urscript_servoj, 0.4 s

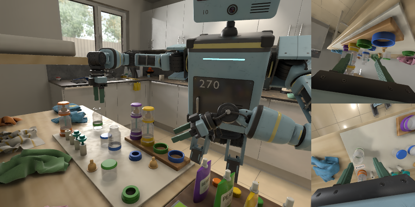R joints 91 94 -77 106 91 -90 28, 338 -552 177, 0 1 -100, 29 96 1, 58. L joints 62 26 -81 121 29 -44 26, 351 -101 101, 29 -81 -51, 94 33 1, 72. Torso joints 490. Base. Camera 907 128 380, -83 -49 -25, -51 86 3
servoj([1.5834, 1.6480, -1.3413, 1.8483, 1.5948, -1.5625, 0.4919]) # right
rq_move(122) # right
servoj([1.0779, 0.4611, -1.4103, 2.1193, 0.5071, -0.7617, 0.4481]) # left
rq_move(88) # left
set_torso([0.490])
set_base([0.000, 0.000, 0.0000])

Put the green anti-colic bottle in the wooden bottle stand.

servoj([1.5390, 1.6568, -1.3758, 1.7889, 1.5776, -1.4786, 0.3877]) # right
servoj([1.0779, 0.4606, -1.4104, 2.1183, 0.5074, -0.7614, 0.4479]) # left
set_base([0.000, 0.000, -0.0001])
